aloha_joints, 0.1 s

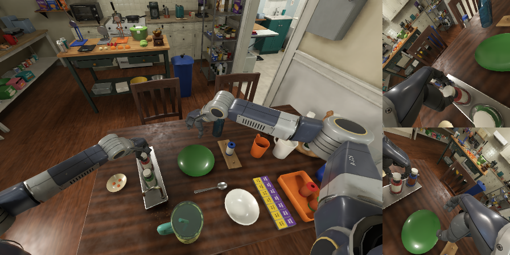R joints 31 83 -90 86 66 -56 28, 572 -52 289, 0 0 -100, 85 53 0, 56, tips 15 11 125, 24 82 126, 6 83 126, -10 40 66, -22 39 60. L joints 56 65 -100 95 41 -54 41, 537 200 176, -1 1 -100, -98 18 1, 24, tips 16 -27 124, 24 -66 125, 8 -67 125, -10 -40 60, -21 -40 55. Torso joints 664. Base. Camera 115 -4 777, 70 -5 -71, -7 -100 0
[0.973, 1.141, -1.739, 1.652, 0.711, -0.935, 0.723, 0.25, 0.016, -0.027, 0.124, 0.024, -0.066, 0.125, 0.008, -0.067, 0.125, -0.010, -0.040, 0.060, -0.021, -0.040, 0.055, 0.547, 1.441, -1.564, 1.500, 1.160, -0.978, 0.485, 0.59, 0.015, 0.011, 0.125, 0.024, 0.082, 0.126, 0.006, 0.083, 0.126, -0.010, 0.040, 0.066, -0.022, 0.039, 0.060, 0.664, 0.000, 0.000, 0.000]

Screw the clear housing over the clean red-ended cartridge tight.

[0.993, 1.248, -1.798, 1.568, 1.112, -0.722, 0.209, 0.09, 0.020, -0.068, 0.104, 0.021, -0.045, 0.118, 0.005, -0.045, 0.115, -0.010, -0.041, 0.058, -0.021, -0.040, 0.053, 0.547, 1.443, -1.563, 1.501, 1.161, -0.979, 0.486, 0.58, 0.015, 0.011, 0.125, 0.024, 0.082, 0.126, 0.006, 0.083, 0.126, -0.010, 0.040, 0.066, -0.021, 0.039, 0.060, 0.663, 0.000, 0.000, 0.000]
